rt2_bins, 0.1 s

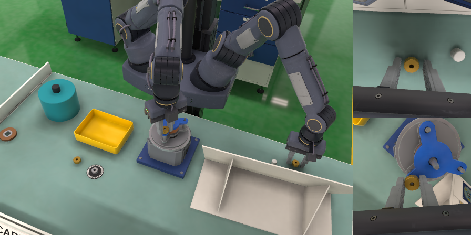R 489 113 177, 0 0 -100, -77 64 -1, 24. L 326 533 16, 1 0 -100, 1 -100 0, 36. Base. Camera 1066 335 916, -64 -21 -74, -36 93 4

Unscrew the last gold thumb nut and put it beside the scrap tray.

0 128 128 128 128 128 168 255 128 128 128 128 128 128 172 128 128 128
